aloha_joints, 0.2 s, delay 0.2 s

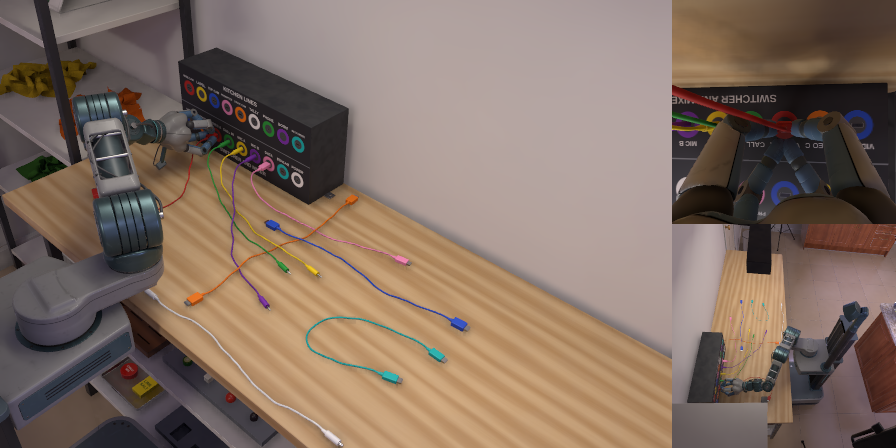R joints 11 -75 61 76 62 0 -1, 718 309 79, 93 -10 -34, 32 67 67, 11, tips 0 -22 156, 23 0 156, 0 8 150, -9 0 150. Torso joints 577. Base. Camera -324 -940 1026, 63 48 -62, 64 -77 5
[0.200, -1.314, 1.067, 1.322, 1.077, -0.001, -0.024, 0.07, 0.000, -0.022, 0.156, 0.023, 0.000, 0.156, 0.000, 0.008, 0.150, -0.009, 0.000, 0.150, 0.577, 0.000, 0.000, 0.000]

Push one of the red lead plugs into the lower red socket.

[0.225, -1.316, 1.054, 1.337, 1.043, -0.034, -0.039, 0.00, 0.000, 0.009, 0.137, -0.021, 0.000, 0.123, 0.000, -0.019, 0.128, 0.019, 0.000, 0.127, 0.577, 0.000, 0.000, 0.000]
